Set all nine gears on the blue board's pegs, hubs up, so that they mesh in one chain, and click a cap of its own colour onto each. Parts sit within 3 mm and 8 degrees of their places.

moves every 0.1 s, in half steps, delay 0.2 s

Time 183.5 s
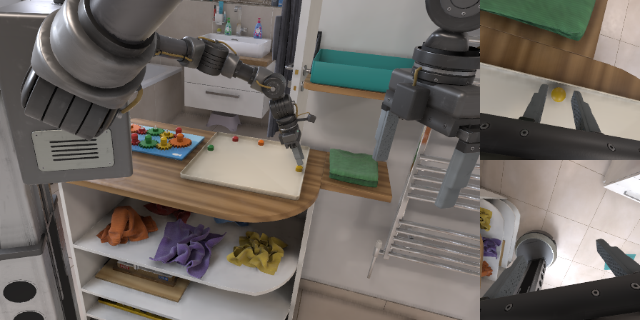C526 R559549352500600500528500404110e507471319 L567640542542590490477500403038e480553553

L500516500
L500530500
L498536499
L500534500
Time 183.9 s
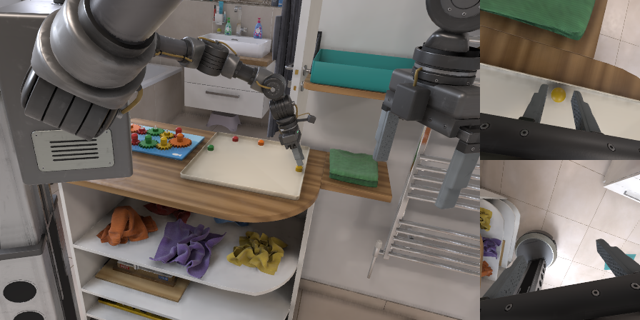C526 R560549352500600500528500404110e507471319 L567641542542590490476500403038e481554553

hold
L500508500
hold
hold
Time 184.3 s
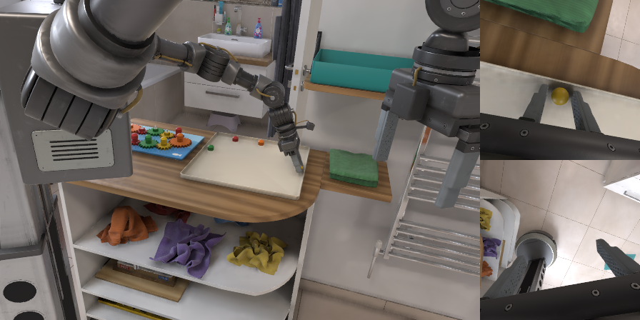C526 R560549352500600500528500404110e507471319 L567647542542590490476500403038e482558550

L500500500500500500474
L500500500
hold
hold
hold
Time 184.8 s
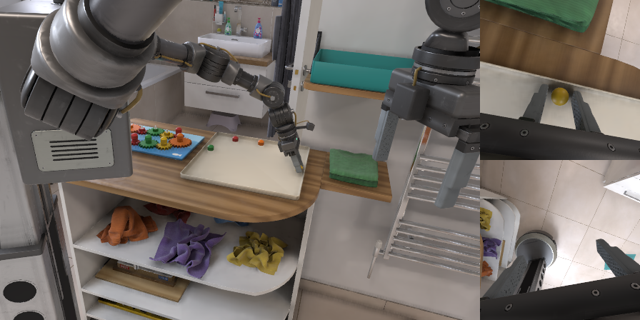C526 R559549352500600500528500404110e507471319 L567647542542590490476500403036e482558550

hold
L500496500
L500480500
L495460502
L472440511e472454547
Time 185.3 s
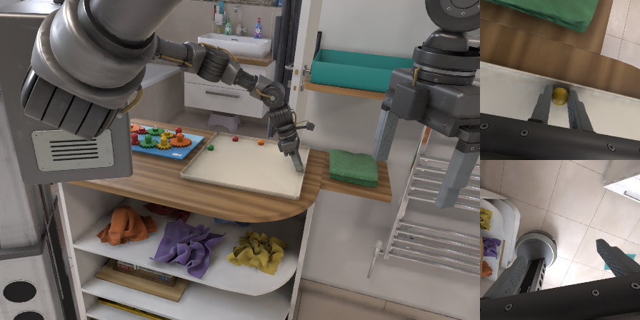C526 R559549352500600500528500404110e507471319 L567647542542590490476500403025e481557550

L445434520
L415446534
L395468542
L386486547
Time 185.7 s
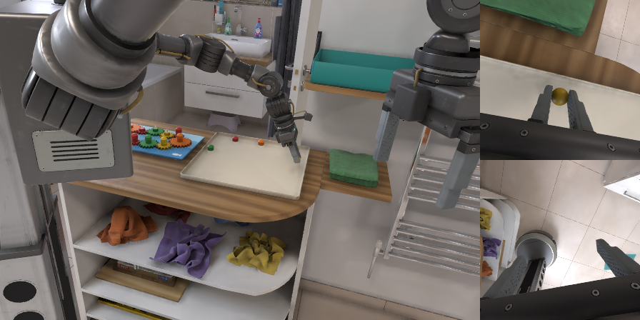C526 R560550352500600500528500404110e507471319 L562637544542590491477501403025e476550558

L387494545
L385496544
L385496544
L384494546
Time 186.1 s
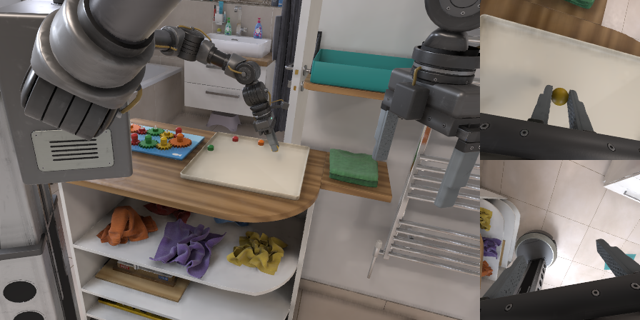C526 R559549352500600500528500404110e507471319 L541633553543590490477501403025e456546573

L384494546
L384494546
L387494545
L387494545
